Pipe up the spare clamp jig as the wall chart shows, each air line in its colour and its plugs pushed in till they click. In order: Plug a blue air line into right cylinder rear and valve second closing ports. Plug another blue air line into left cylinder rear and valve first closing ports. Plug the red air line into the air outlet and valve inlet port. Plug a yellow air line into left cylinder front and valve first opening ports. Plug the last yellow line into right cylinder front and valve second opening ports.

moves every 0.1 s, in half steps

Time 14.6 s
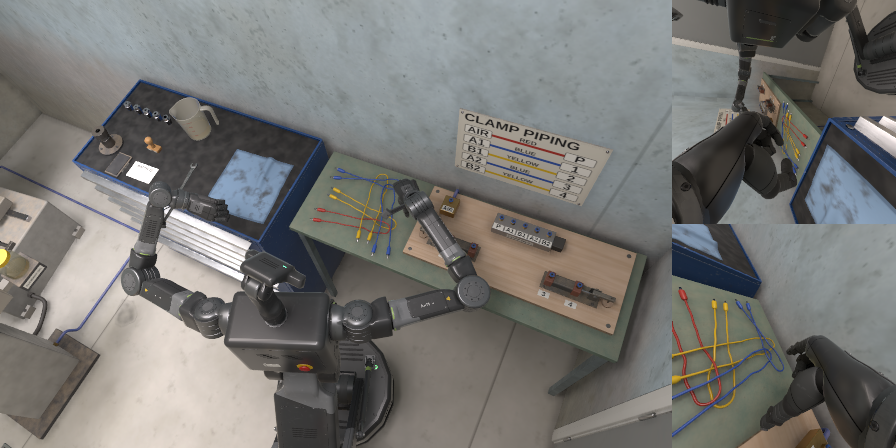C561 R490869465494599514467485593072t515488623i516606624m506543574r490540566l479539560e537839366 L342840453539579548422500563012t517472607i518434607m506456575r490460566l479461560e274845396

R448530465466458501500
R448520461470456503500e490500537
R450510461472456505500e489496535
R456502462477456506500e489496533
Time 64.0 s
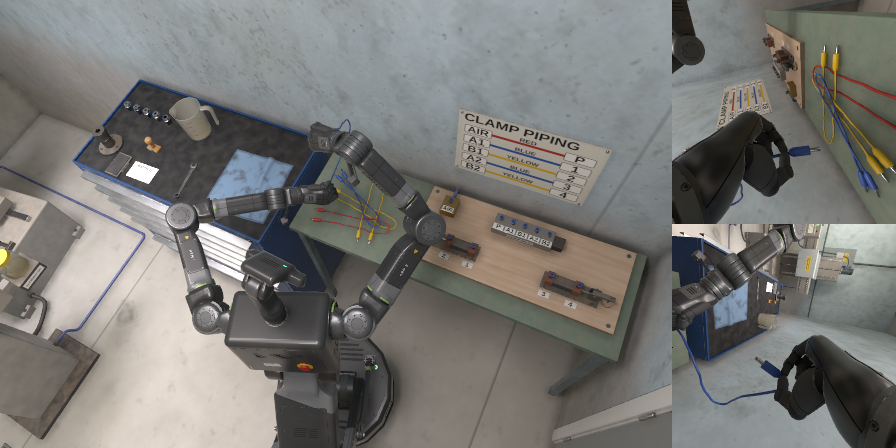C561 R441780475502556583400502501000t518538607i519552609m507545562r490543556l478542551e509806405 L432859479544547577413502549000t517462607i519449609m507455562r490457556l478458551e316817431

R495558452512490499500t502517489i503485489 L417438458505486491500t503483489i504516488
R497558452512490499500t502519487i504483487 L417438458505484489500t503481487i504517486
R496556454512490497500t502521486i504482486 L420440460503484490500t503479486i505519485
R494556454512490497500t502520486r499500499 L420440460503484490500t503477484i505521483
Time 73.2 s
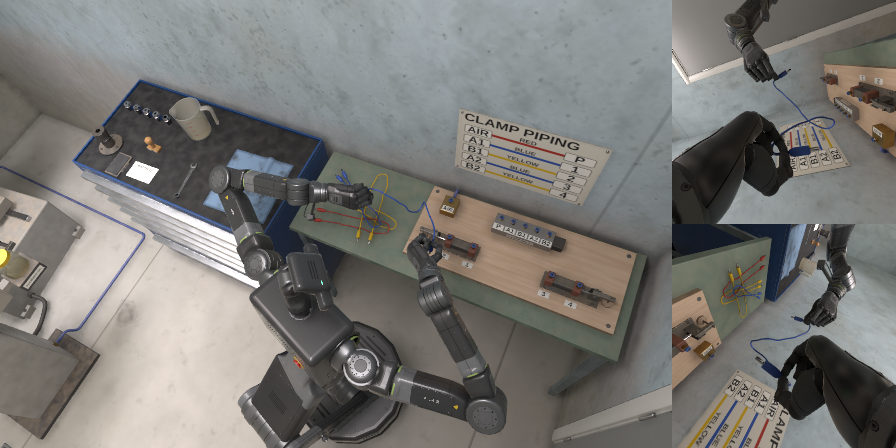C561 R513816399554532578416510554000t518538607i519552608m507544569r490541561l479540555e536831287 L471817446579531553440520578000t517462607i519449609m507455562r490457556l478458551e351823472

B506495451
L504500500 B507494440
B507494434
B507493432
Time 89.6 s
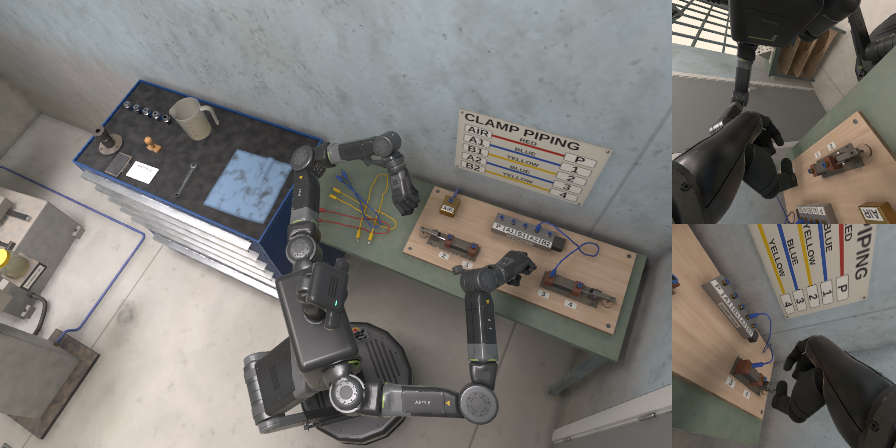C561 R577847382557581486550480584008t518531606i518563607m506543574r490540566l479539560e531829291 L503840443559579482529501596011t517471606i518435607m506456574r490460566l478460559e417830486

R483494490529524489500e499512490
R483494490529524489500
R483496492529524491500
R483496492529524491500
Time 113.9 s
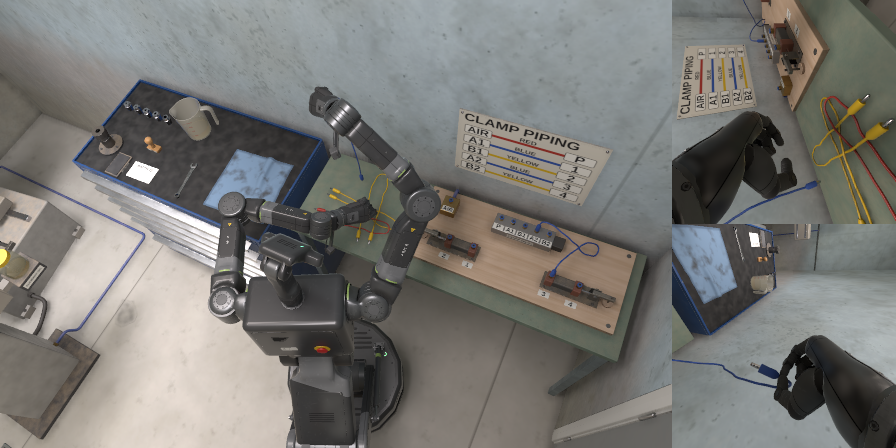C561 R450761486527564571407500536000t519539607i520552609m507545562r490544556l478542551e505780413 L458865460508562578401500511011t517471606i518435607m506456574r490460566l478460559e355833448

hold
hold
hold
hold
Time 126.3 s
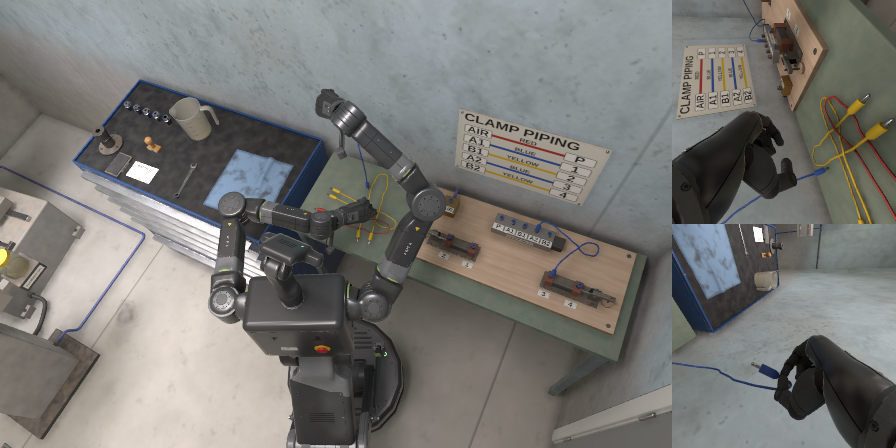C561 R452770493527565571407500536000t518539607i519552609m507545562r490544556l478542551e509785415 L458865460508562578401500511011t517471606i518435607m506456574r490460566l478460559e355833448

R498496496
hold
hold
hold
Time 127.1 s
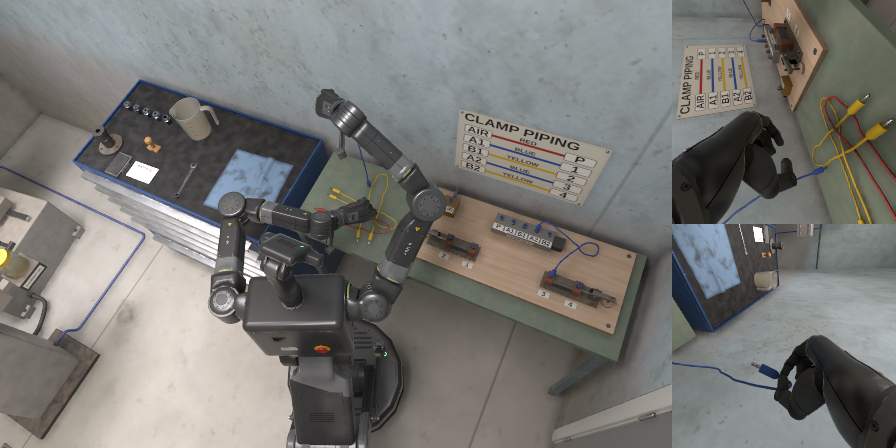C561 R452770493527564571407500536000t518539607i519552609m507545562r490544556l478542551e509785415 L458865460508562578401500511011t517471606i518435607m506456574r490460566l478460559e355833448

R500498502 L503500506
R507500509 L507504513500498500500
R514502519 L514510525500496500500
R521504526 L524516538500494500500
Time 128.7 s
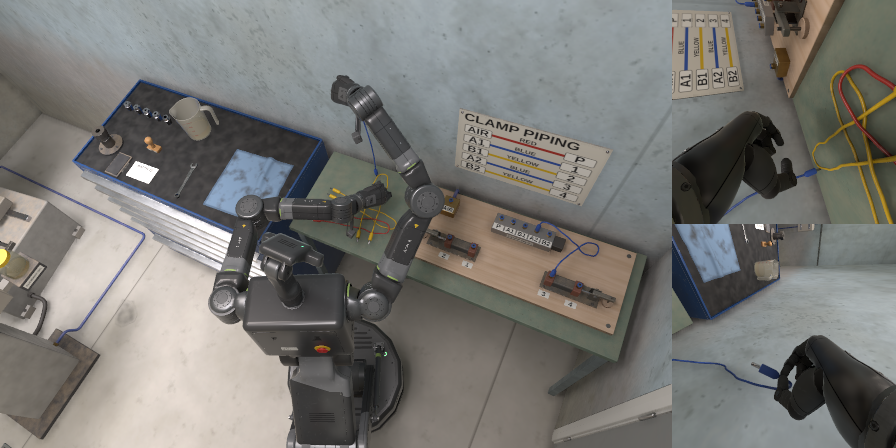C561 R463773506527564571407500536000t518539607i519552609m507545562r490544556l478542551e508789419 L470874480501562579400500502011t517471606i518435607m506456574r490460566l478460559e367839447

hold
hold
hold
hold
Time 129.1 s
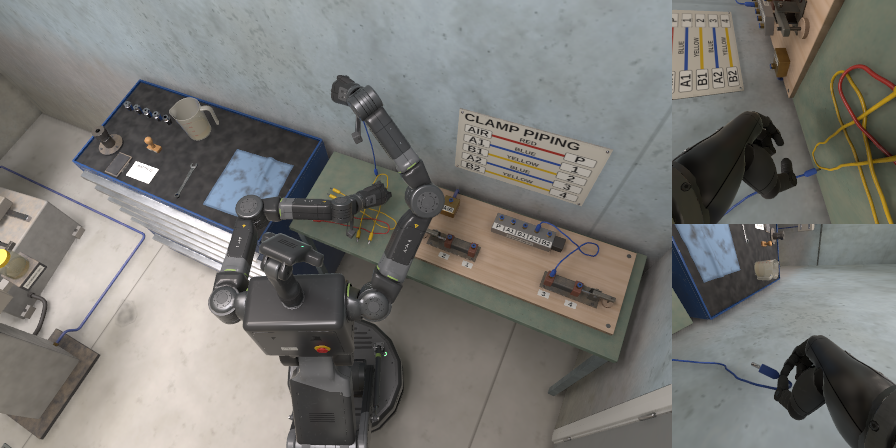C561 R463773506527564571407500536000t518539607i519552609m507545562r490544556l478542551e508789419 L470874480501562579400500502011t517471606i518435607m506456574r490460566l478460559e367839447

hold
hold
R493494495 L493492487e496490500
R489492489 L486488475
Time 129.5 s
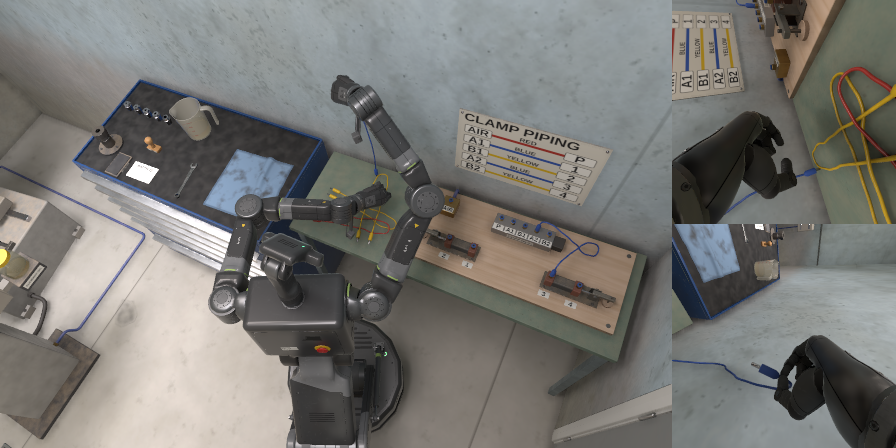C561 R463773506527565571407500536000t518539607i519552609m507545562r490544556l478542551e508789419 L470873479501562579400500502011t517471606i518435607m506456574r490460566l478460559e367838447

R484486481 L478478456
R480484478 L470472439
R475478472 L467468431
R471476469e491480489 L467470435
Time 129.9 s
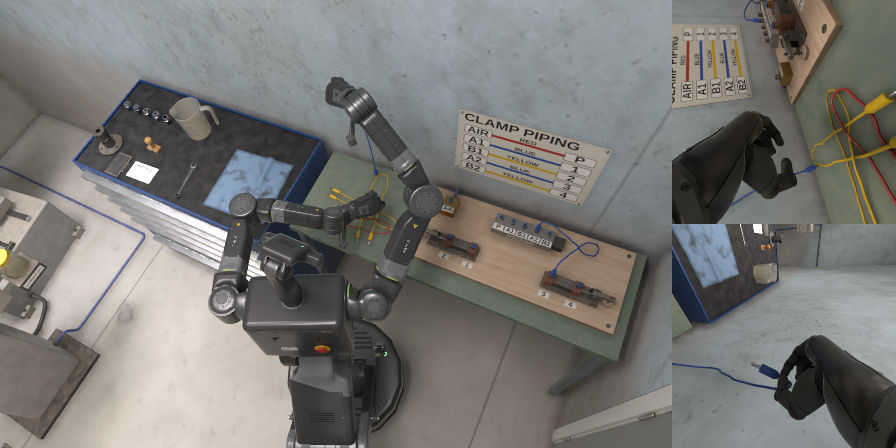C561 R459770502527564571407500536000t518539607i519552609m507545562r490544556l478542551e507787418 L464868468502561579400500502011t517471606i518435607m506456574r490460566l478460559e363836448

R469474467 L475476448500500500500
R469476467 L483484468
R471476467 L490492485
R473476467 L495496494
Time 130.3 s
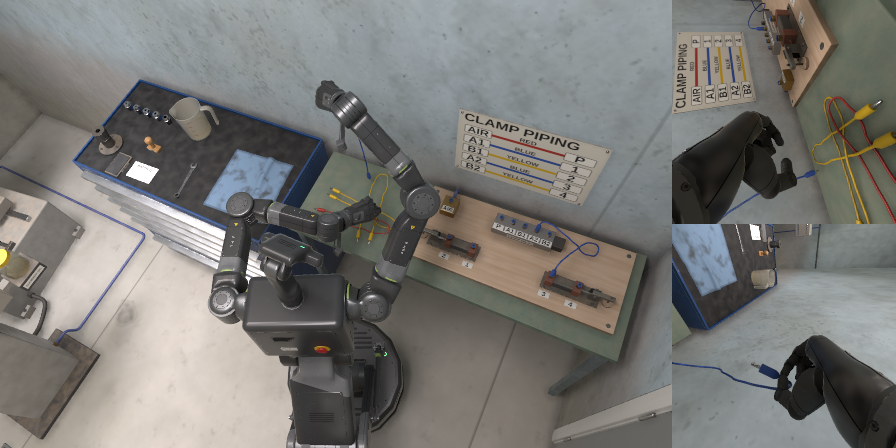C561 R453764494527564571407500536000t518539607i519552609m507545562r490544556l478542551e505783416 L460865461502561579400500502011t517471606i518435607m506456574r490460566l478460559e361834448

R477480466
R481486466
R487498467
R491510473
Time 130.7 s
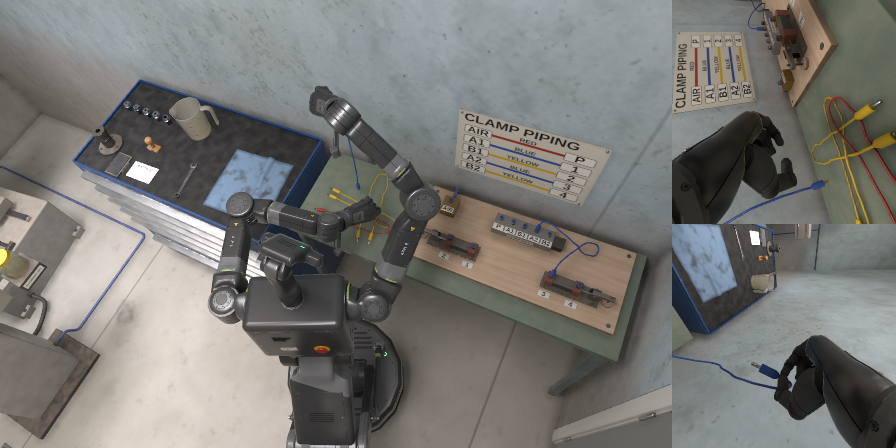C561 R450763489527564572407500536000t518539607i519552609m507545562r490544556l478542551e505781414 L460865460502562579400500502011t517471606i518435607m506456574r490460566l478460559e361834448

R494524482
R497534492
R498540498e524518498
R500538502e522516498
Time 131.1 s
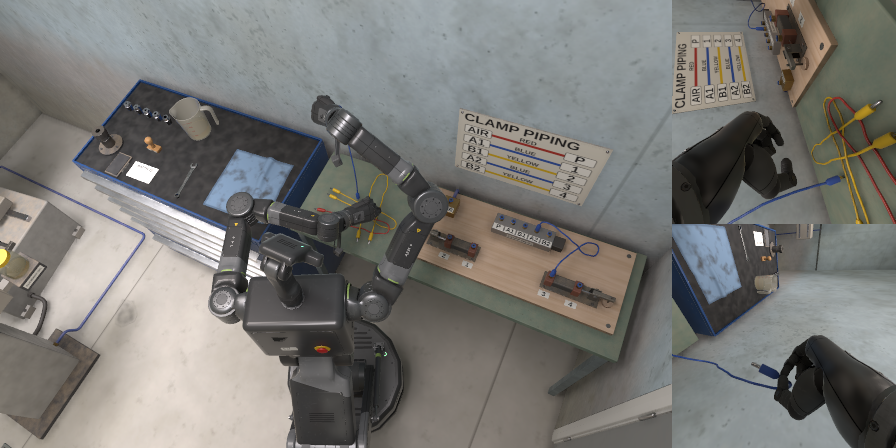C561 R449770487527564572407500536000t518539607i519552609m507545562r490544556l478542551e510784413 L461865460501562579400500502011t517471606i518435607m506456574r490460566l478460559e361834448

R503530512e514516503
R508522523 Le500494500
R511514535
R514506541
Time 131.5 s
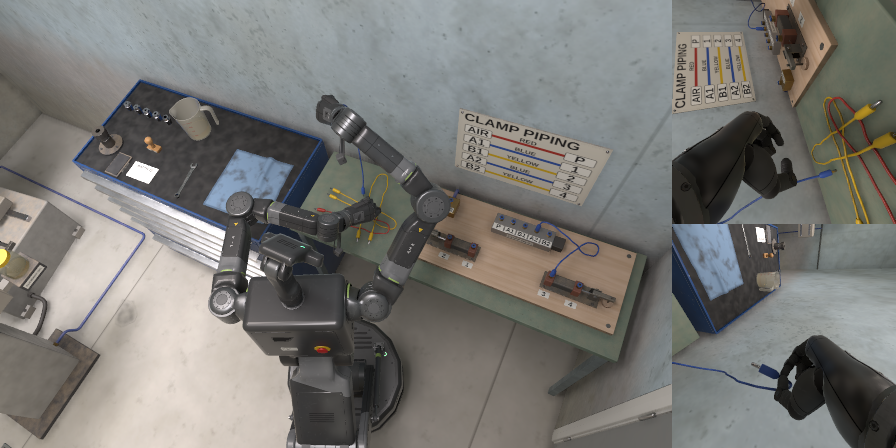C561 R452776493527565571407500536000t518539607i519552609m507545562r490544556l478542551e511788415 L461865460501562579400500502011t517471606i518435607m506456574r490460566l478460559e361833448

R514502539
R511500531
R506500522
R503498514
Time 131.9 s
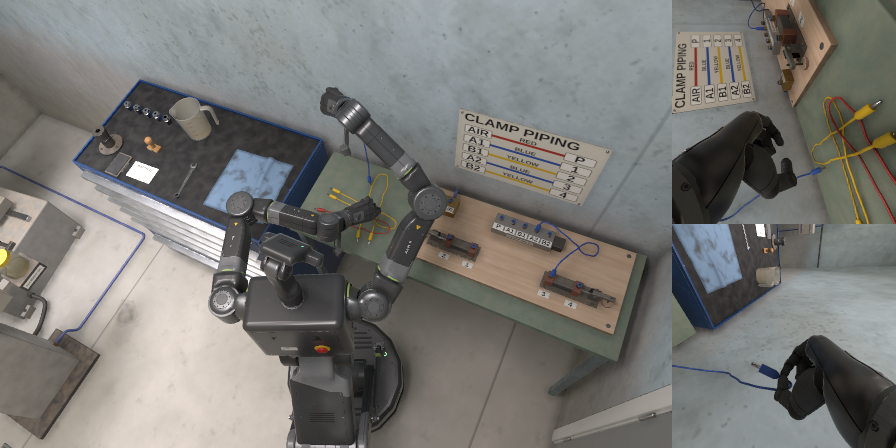C561 R454776500527565571407500536000t518539607i519552609m507545562r490544556l478542551e510789417 L460865460501562579400500502011t517471606i518435607m506456574r490460566l478460559e361833448

hold
hold
hold
hold
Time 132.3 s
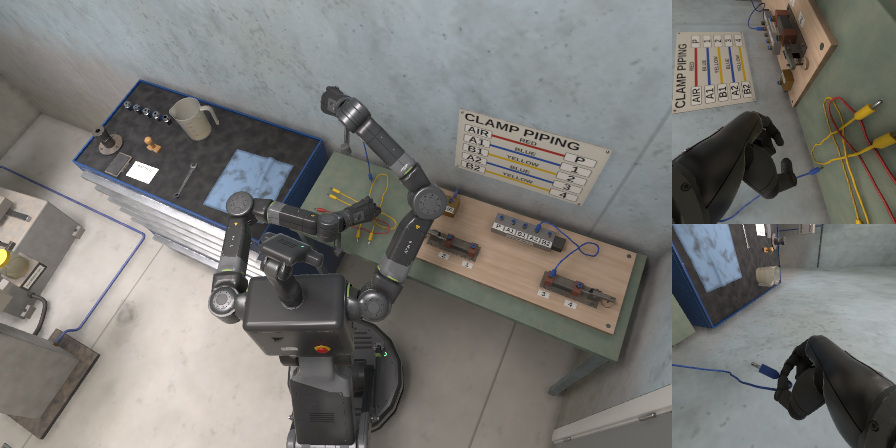C561 R455776500527564571407500536000t518539607i519552609m507545562r490544556l478542551e509789418 L461865460501562579400500502011t517471606i518435607m506456574r490460566l478460559e361833448

hold
hold
L500500498
hold
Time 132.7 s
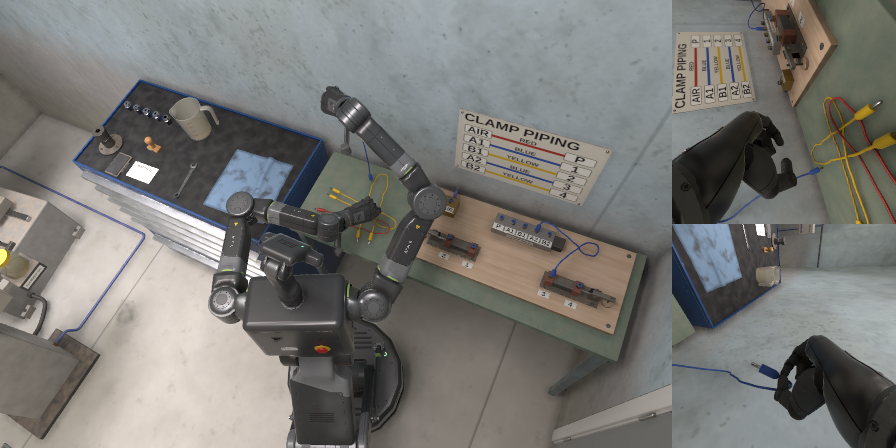C561 R455776500527564571407500536000t518539607i519552609m507545562r490544556l478542551e509789418 L461865460501562579400500502011t517471606i518435607m506456574r490460566l478460559e362833448

hold
hold
hold
L497502508502504500500
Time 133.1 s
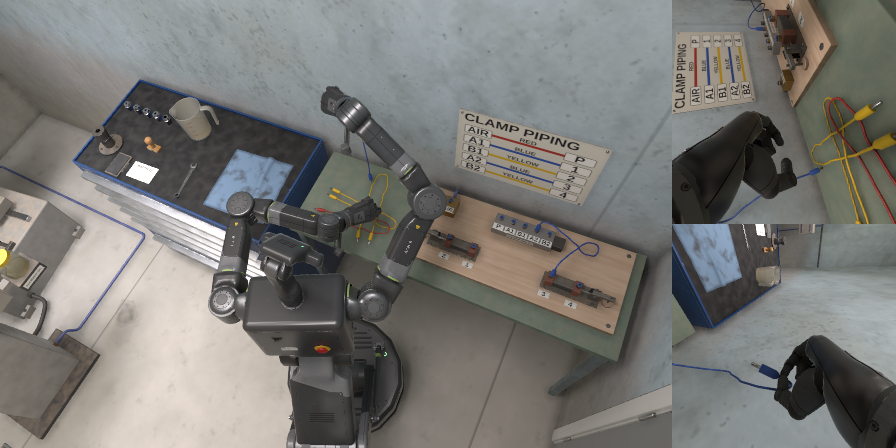C561 R455776500527564571407500536000t518539607i519552609m507545562r490544556l478542551e509789418 L461865460501562579400500502011t517471606i518435607m506456574r490460566l478460559e362833448

L494510523504508500500
L492522545506514499500
L492532565510518501500
L492540583512524501500
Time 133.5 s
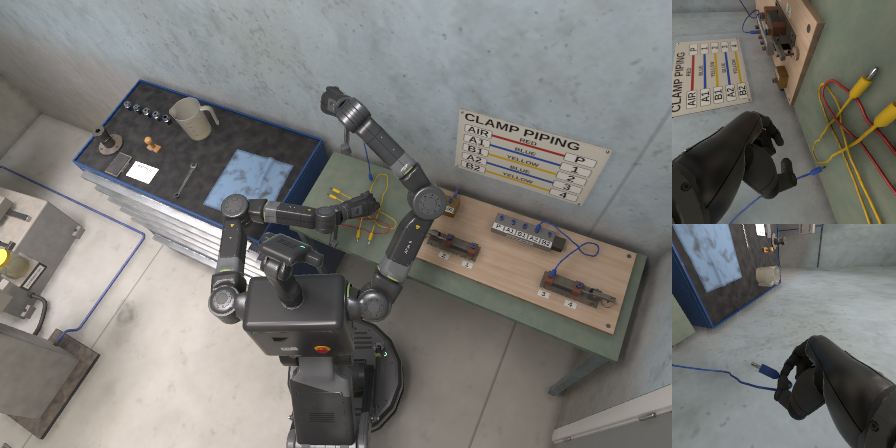C561 R455776500527564571407500536000t518539607i519552609m507545562r490544556l478542551e509789418 L460871472510557582401499513011t517471606i518435607m506456574r490460566l478460559e355836448

L493544593512528501500e458514498
L491546597514530501500e470506499
L495544593514528499500e486498499
L500538582510522499500e504494500
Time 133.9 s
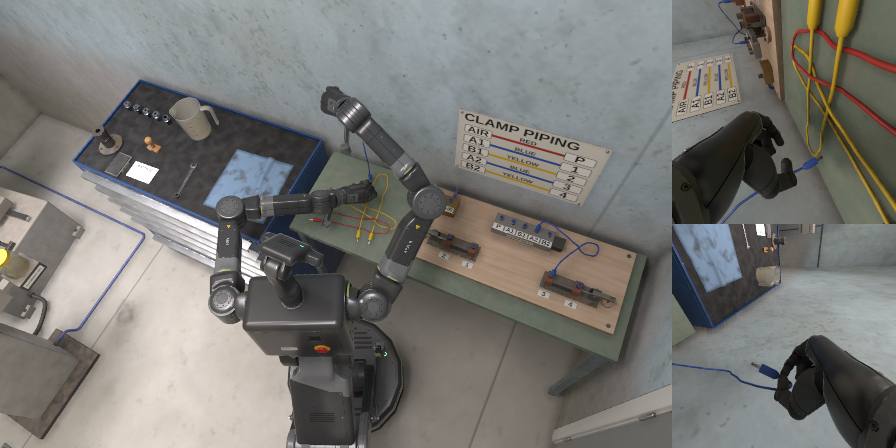C561 R455776500527564571407500536000t518539607i519552609m507545562r490544556l478542551e509790418 L460880490525550583405496531011t517471606i518435607m506456574r490460566l478460559e349838448

L505528570506514499500e524488502
L507520554504508500500
L510514539
L509508525
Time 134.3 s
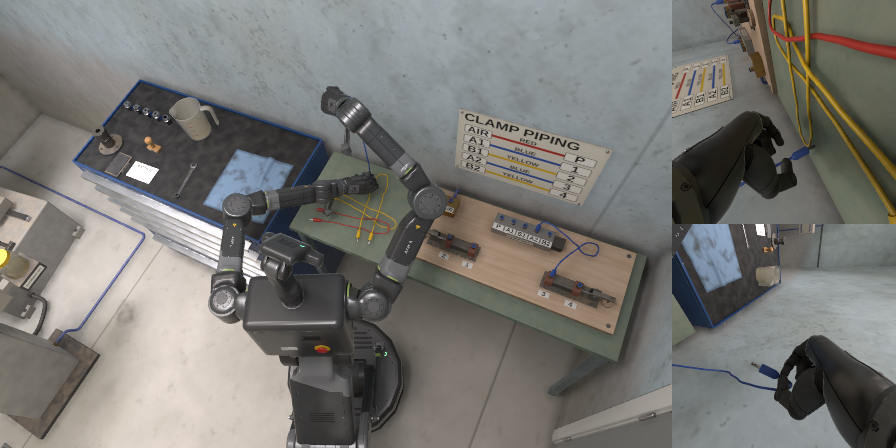C561 R455776500527564571407500536000t518539607i519552609m507545562r490544556l478542551e510789418 L462886504531547582407495537011t517471606i518435607m506456574r490460566l478460559e355836448

L504504516
hold
hold
hold
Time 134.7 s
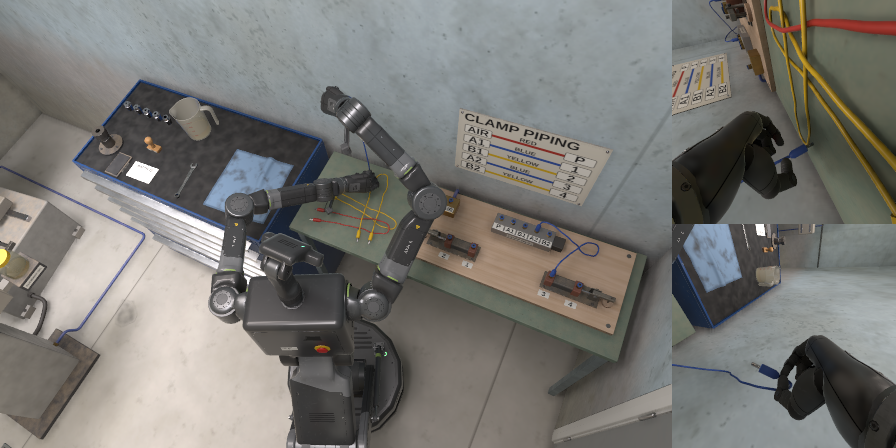C561 R455776500527564571407500536000t518539607i519552609m507545562r490544556l478542551e510789418 L462886505531547582407495537011t517471606i518435607m506456574r490460566l478460559e357835448

hold
hold
L500498504502500500500
L503500508504500500500
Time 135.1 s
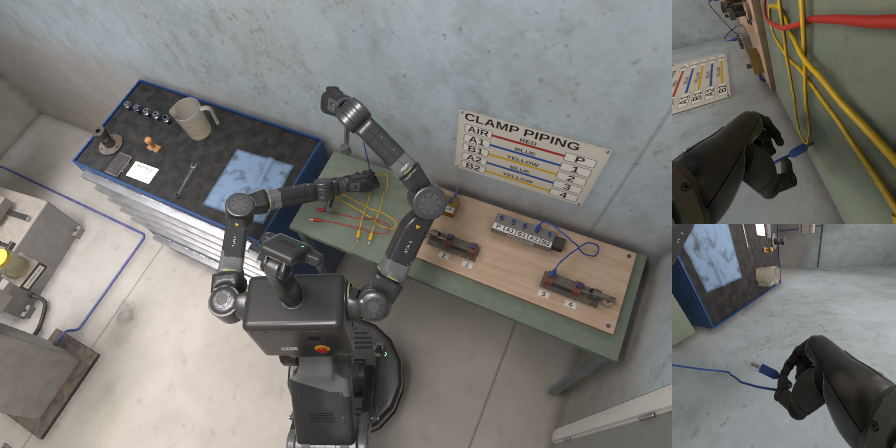C561 R455776500527564571407500536000t518539607i519552609m507545562r490544556l478542551e510789418 L463886506531547583407495537011t517471606i518435607m506456574r490460566l478460559e357835448

L505500514506500499500
L506498518506500497500t500498500i500502500
L506498516506498497500t500497499i500502499
L503498512t500498500i500502500
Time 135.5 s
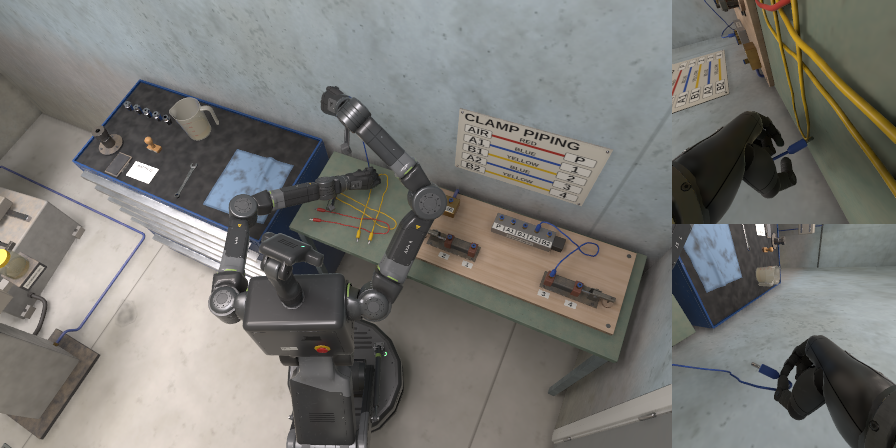C561 R455776500527564571407500536000t518539607i519552609m507545562r490544556l478542551e510789418 L464886509531544585407495537009t517470606i518436607m506456574r490460566l478460559e360838448

L501498506504500500500t500498499i500502499
Lt501494498i501506498m500500497r500500497l501500498
Lt500501500i500501500m500500501r501500500l501501500
Lt500498499i500503499m500500499r500500499l500500499
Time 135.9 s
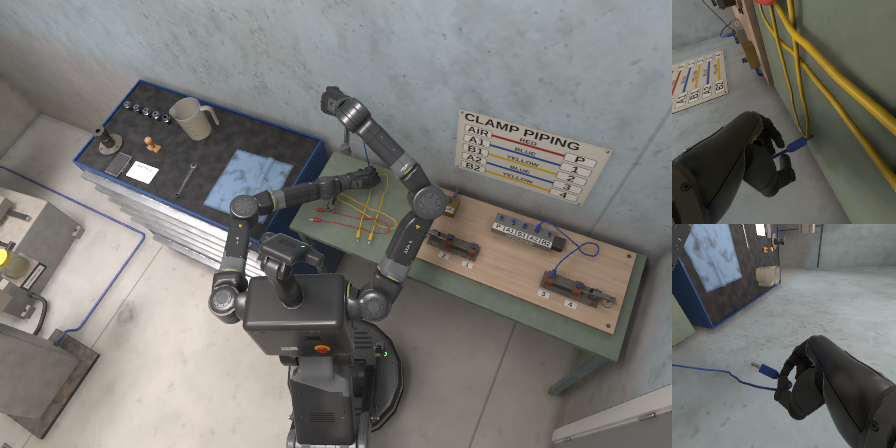C561 R455776500527564571407500536000t518539607i519552609m507545562r490544556l478542551e510789418 L464886510531542585407494537004t518467605i518439606m506457573r490460565l479461558e360839448

Lt500501502i500501502m500500502r500500502l500500502
Lt500497501i500504501l500500501
Lt500497501
Lt500496500i501505500
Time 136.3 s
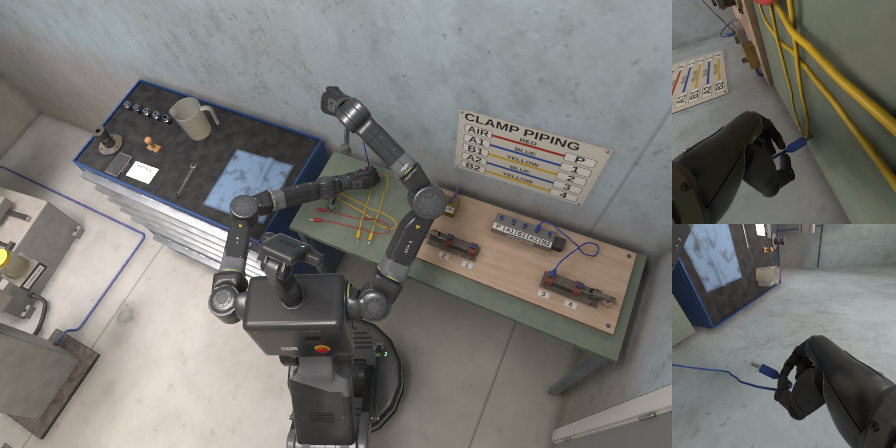C561 R455776500527564571407500536000t518539607i519552609m507545562r490544556l478542551e510789418 L464886510531542585407494537000t518465606i518442608m506457574r490460566l479461559e360839448

Li501505500
Lt500498500i501505500
Lt500498500i500505500
Lt500498500i501505499
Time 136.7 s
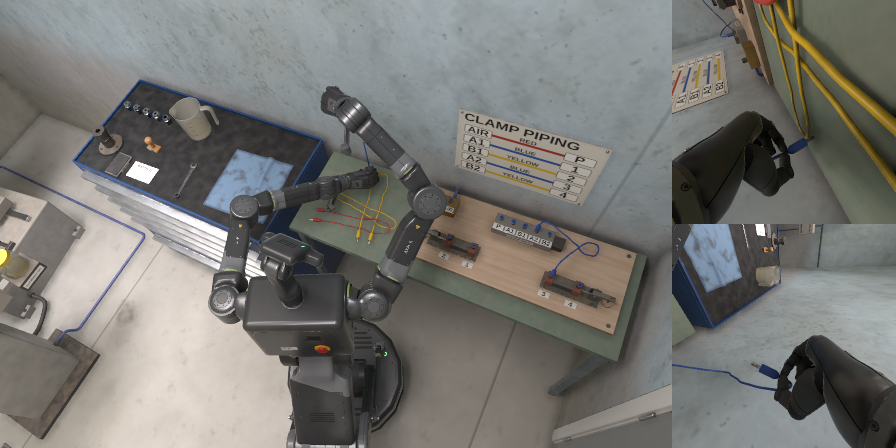C561 R455776500527564571407500536000t518539607i519552609m507545562r490544556l478542551e510789418 L464886510531542585407494537000t518463607i519446609m506457574r490460566l479461559e360839448

Lt500496499i500500499
Lt500495499
Lt500494499
hold
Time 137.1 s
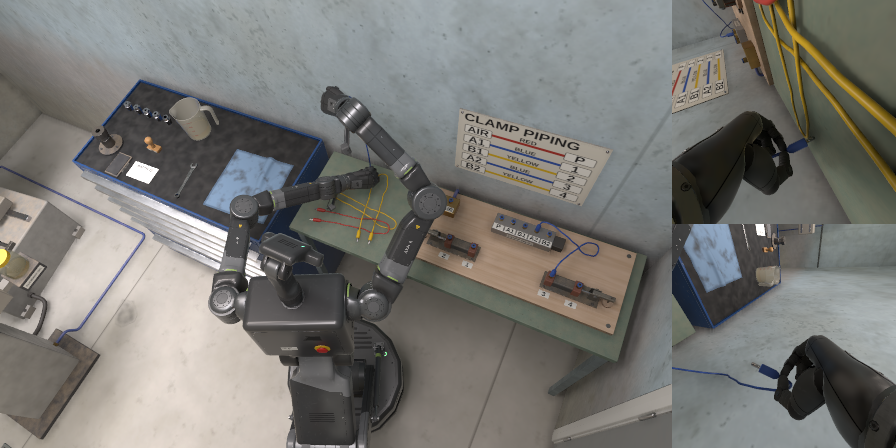C561 R455776500527564571407500536000t518539607i519552609m507545562r490544556l478542551e510789418 L464886510531542585407494537000t517460607i519444609m506457574r490460566l479461559e360839448

Lt500495499
Lt500500499i500501499
Lt501493496i501508496m500500499r500500498l500500499
Lt502489493i502512493m500500497r500500497l501500497
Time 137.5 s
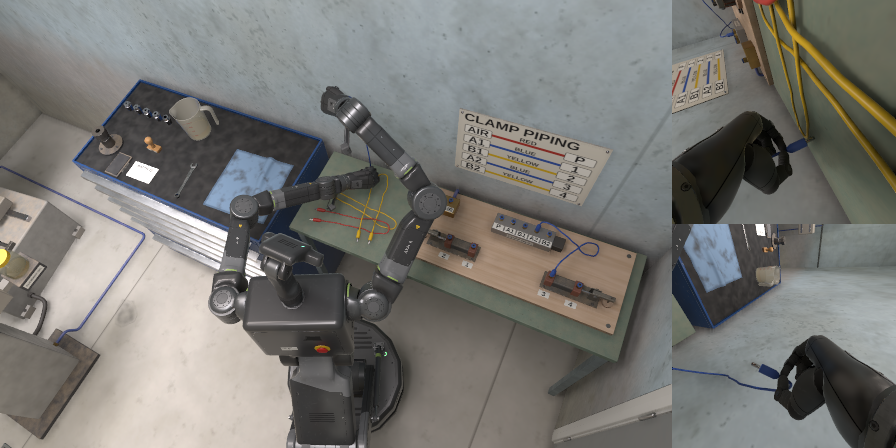C561 R455776500527564571407500536000t518539607i519552609m507545562r490544556l478542551e510789418 L464886510531542585407494537000t517459607i519445608m506457574r490460565l479461559e360839448

hold
Lm500500497r500500497
Lm500500497r500500497l500500497
Lm500500497
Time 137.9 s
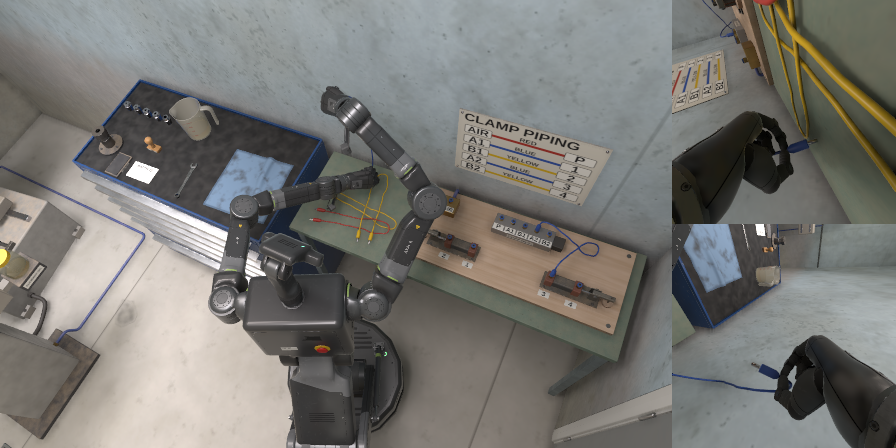C561 R455776500527564571407500536000t518539607i519552609m507545562r490544556l478542551e510789418 L464886510531542585407494537000t519459607i521445608m506457569r490460562l479461555e360839448

L498496498m500500497r500500497
L498488498m500500497r500500497l500499498
L496480498m500500497l500499498
L496478498m500500497r500499497l500499498
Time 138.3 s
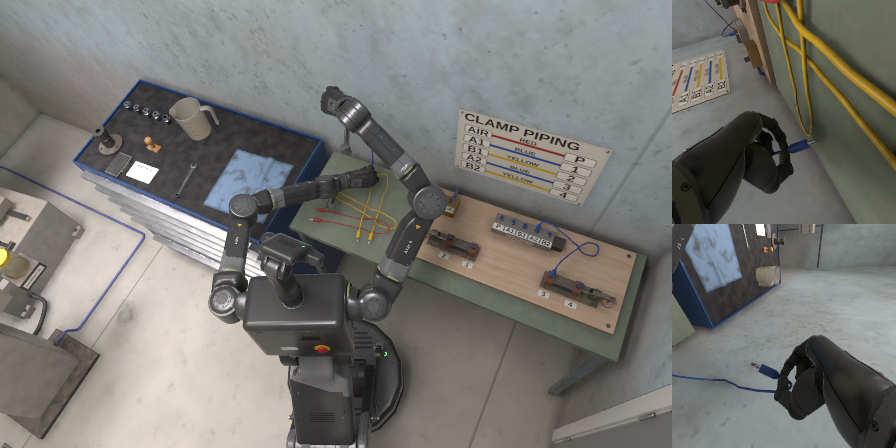C561 R455776500527564571407500536000t518539607i519552609m507545562r490544556l478542551e510789418 L464884511531542585407494536000t519459607i521445608m506456566r490460559l479460553e360837448

L496478500m500500497l500499498
L498478500m500499498
L498478498r499499499l500499499
L498484498m500499499
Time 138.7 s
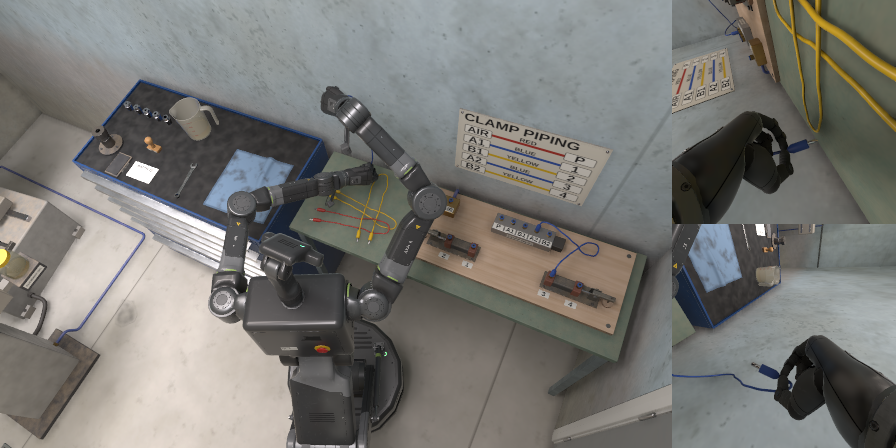C561 R455776500527564571407500536000t518539607i519552609m507545562r490544556l478542551e510789418 L464880511531542585407494537000t519459607i521445608m506456563r490459557l478459551e360833448

Lr499498499
hold
hold
R497502492502498500500 L498486498
R495508488 L498472496
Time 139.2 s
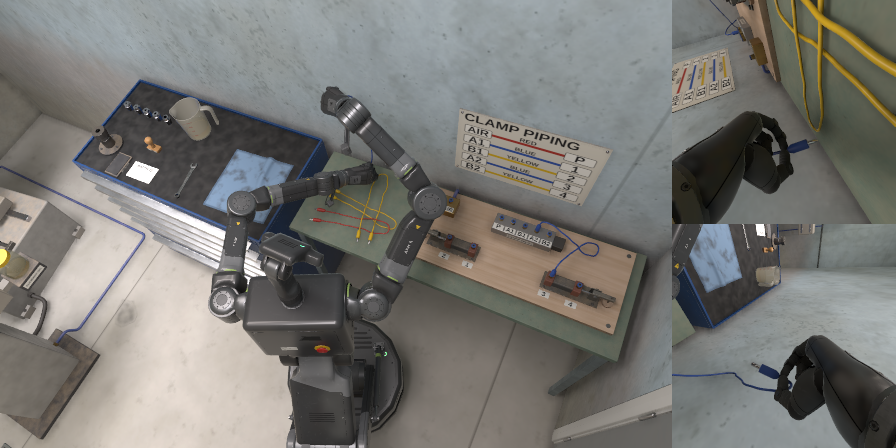C561 R455777500527564572406500535000t518539607i519552609m507545562r490544556l478542551e510790418 L464879511531542585407494537000t519459607i521445608m506455563r490457556l478458551e360831448

R494512484504496500500 L491454493
R494514480504494500500 L481438488500498498500
R491520473506492499500 L462430478
R491528467508492499500 L445430467500498496500
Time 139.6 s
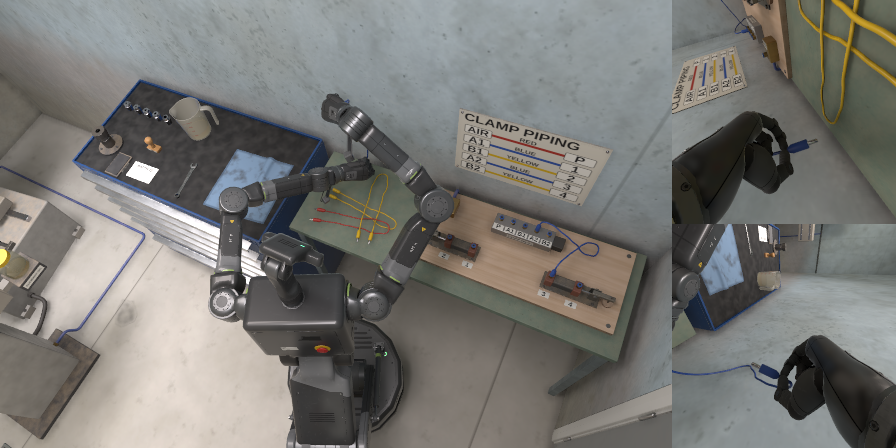C561 R454780497525562574405499532000t518539607i519552609m507545562r490544556l478542551e515793416 L462869509531542585407495536000t519459607i521445608m506455563r490457556l478458551e354822447

R490532463510490499500t500510494e540524480 L428436459501498494500t501488492i500511493
R488536461510488499500t500507496i502492495m500499501r500499500e540526478 L419442450501498494500t501486490i500513491
R488542457510486499500t499505497i501494496m500499503r500499502l500499502e540530478 L413444448501498494500t502484489i502515490
R490544455510486499500m500499504r500498503l500498503 L413446448501496494500t503482487i504517488
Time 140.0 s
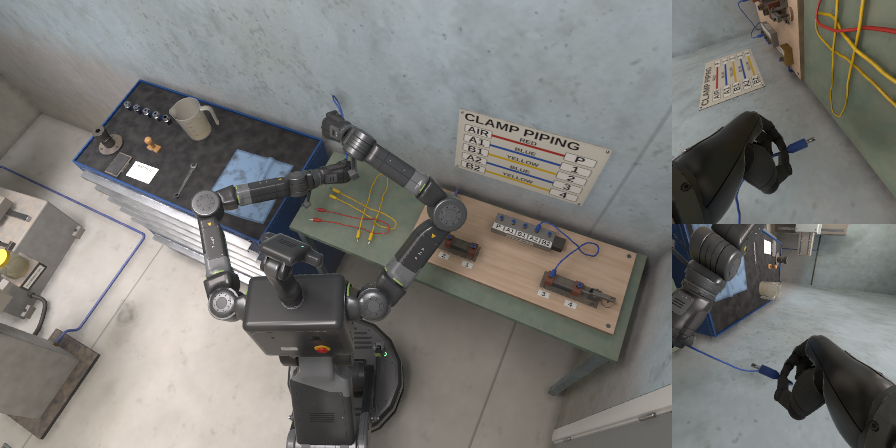C561 R452789489518556581403497523000t518538607i519552609m507545563r490543557l478542551e524799411 L444855499531540586406498534000t517459607i519445608m506455563r490457556l478458551e334819443

R489542453512486499500m500499505r500499504l501498503 L413446448499496494500t504480485i505519486
R489544453510486497500t500505497r500499503l501499503 L413446448499498494500t504478484i505520485
R490544455510488499500m500500503 L413444448501498494500
R488546455510486499500 L411446448501496494500
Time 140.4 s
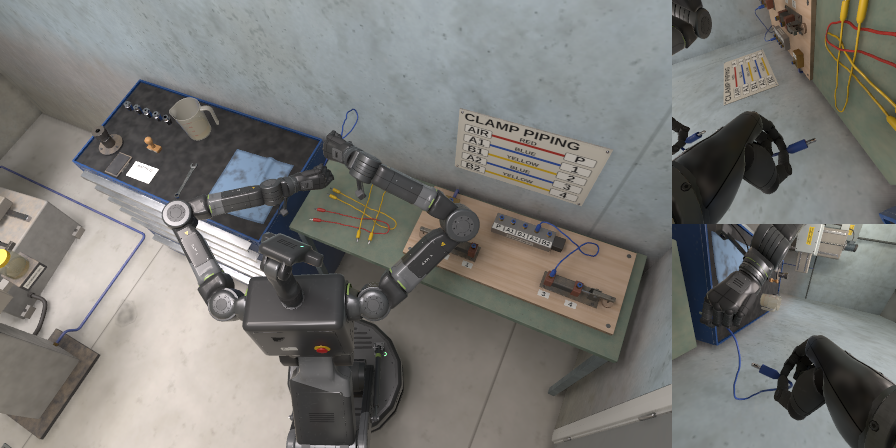C561 R450798479510548587401497514000t518538607i519552609m507544568r490541561l479540555e532806406 L425843488531537587405503532000t517458607i519445608m506455563r490457556l478458551e314815433

R488544455512486499500r500500501 L411446448501496494500
R490544455512486499500l500500501 L413446448499496494500
R490542457510488499500t500506497 L413446448499498494500
R490538459510488499500 L413446448499498494500
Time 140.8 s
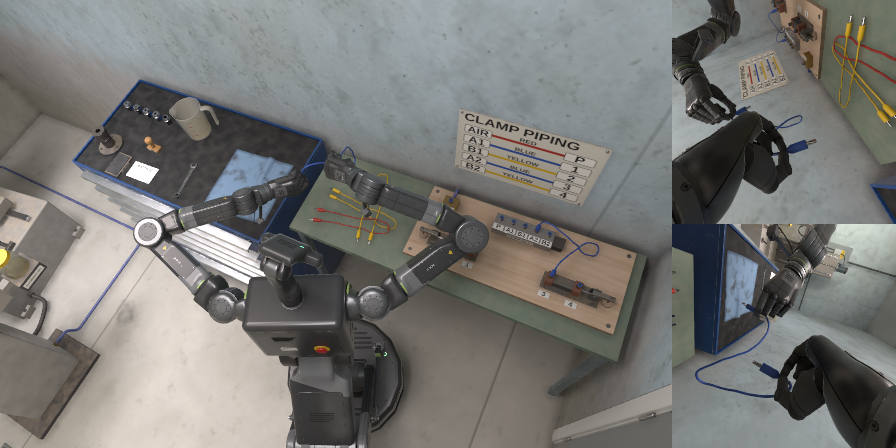C561 R447806471503541591400497504000t518538607i519552609m507544569r490541562l479540556e538814401 L409833478530536588405506530000t517458607i519445608m506455563r490457556l478458551e296809416

R491534465508488499500 L415448452501496494500e439470393
R493530469508490497500r500500499l500500499 L419450454501496494500e449474390
R495524474506492497500 L426454459500496496500e454496402
R496518480504494500500 L434456462500498496500e457540428
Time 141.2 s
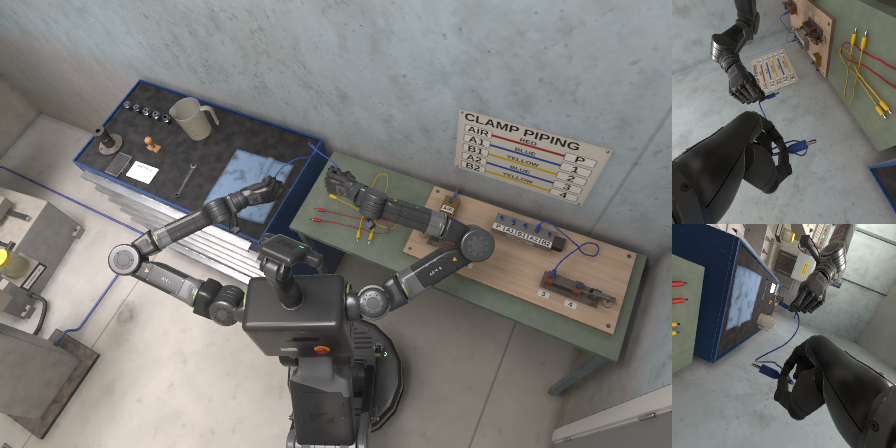C561 R445814463495535594400498496000t518538607i519552609m507544569r490541561l478540556e541818396 L390822467530533590405511528000t517458607i519445608m506455563r490457556l478458551e285806394

R497516486504496500500 L451468471500498496500e465554455
R497512490502496500500 L466480481e479542474
R499506494 L483490494t504479484
Rr500500501 L494496499500500500500t503483488i504516489m500499499r500499499l500499499
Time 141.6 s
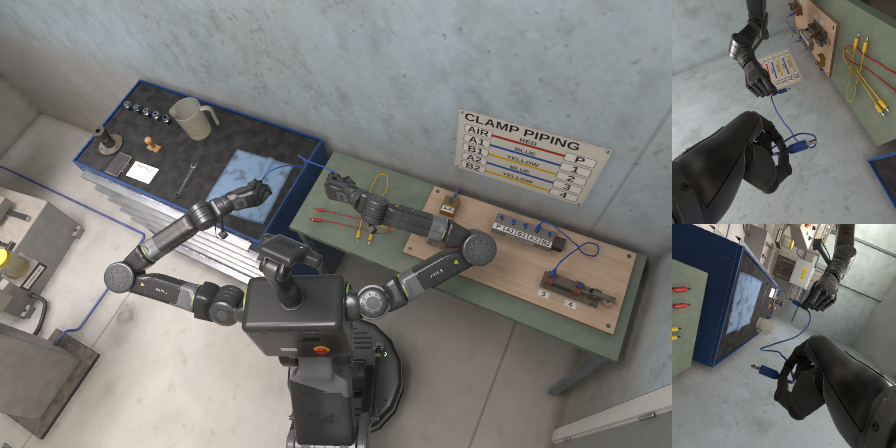C561 R444817461493533594400498493000t518538607i519552609m507544569r490541561l478540555e543820394 L382817462530533590405512527000t517458607i519445608m506455563r490457556l478458551e280814387

Rl501500501 Lt503487492i503513493
Lt502489493i502511494
R500498500502500500500 Lt502489493
hold
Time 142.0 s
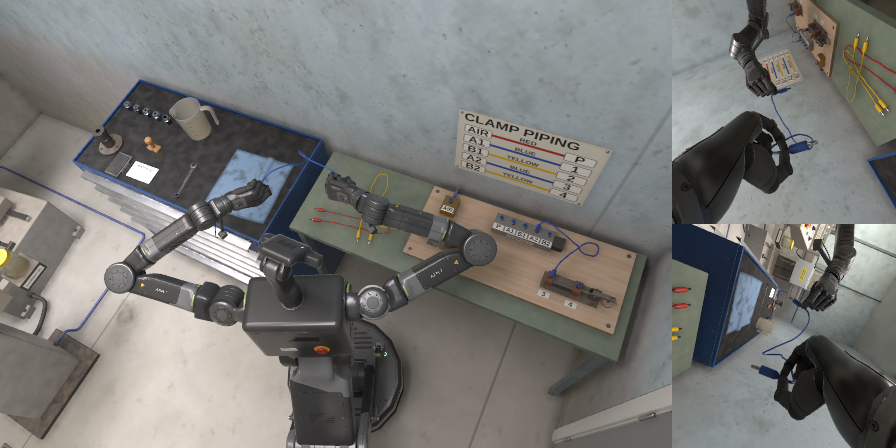C561 R445817461493533594400498493000t518538607i519552609m507544569r490541562l479540556e543820394 L382817462530532590405512527000t519459607i521445609m506454562r490457555l478457550e280815386

L502498502m500500501l501501501
Rm500500501
hold
Lt500488492
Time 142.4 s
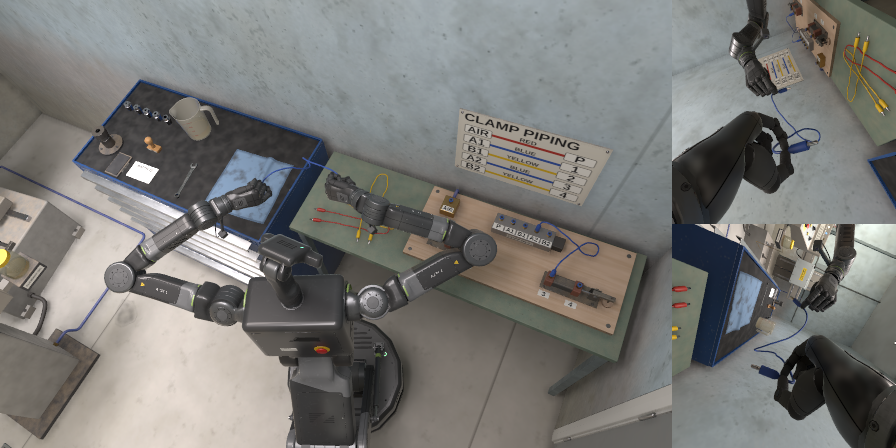C561 R445817461493532594400498493000t518538607i519552609m507544570r490541562l479540556e543820394 L382817462530532590405512527000t519459608i523445609m506454563r490457555l478458551e280814387

Lt500487492i499511493
Lt500487491i499512492
hold
Lt502488492
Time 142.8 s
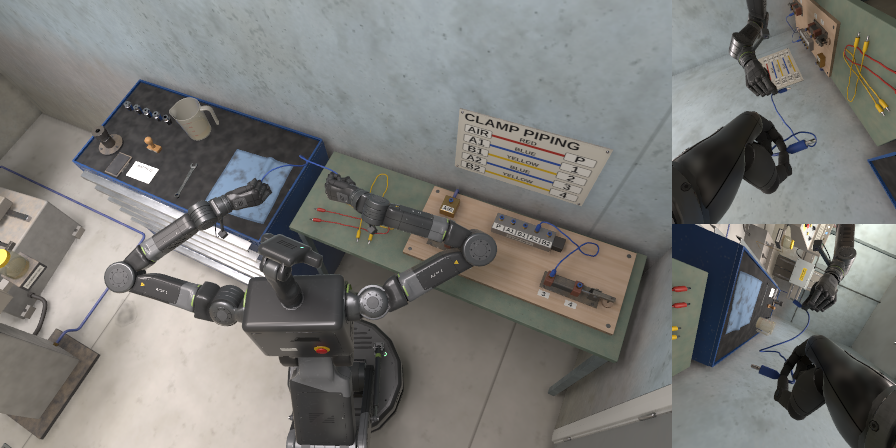C561 R445817461493532594400498493000t518538607i519552609m507544570r490541562l479540556e543820394 L382817462530532590405512527000t517459607i519445609m506454563r490457555l478458551e280814387

Li502511493
hold
B500500494
B500500483
